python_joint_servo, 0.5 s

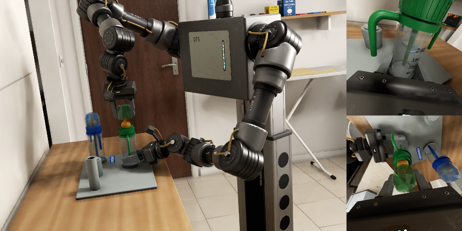R joints 119 11 -121 118 -70 31 136, 397 -185 212, -23 -29 -93, 79 -61 -1, 51. L joints 34 8 -98 101 31 -33 -150, 397 -185 44, 54 -80 -26, -83 -56 0, 57. Torso joints 785. Camera 1026 1060 517, -54 -81 -23, -81 58 -9
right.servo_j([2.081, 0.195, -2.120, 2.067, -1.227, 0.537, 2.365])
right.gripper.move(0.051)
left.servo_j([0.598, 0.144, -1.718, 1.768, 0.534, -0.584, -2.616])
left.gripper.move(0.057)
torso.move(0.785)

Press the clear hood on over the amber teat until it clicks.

right.servo_j([2.064, 0.192, -2.123, 2.072, -1.223, 0.509, 2.379])
right.gripper.move(0.047)
left.servo_j([0.598, 0.143, -1.718, 1.766, 0.534, -0.585, -2.616])
left.gripper.move(0.051)
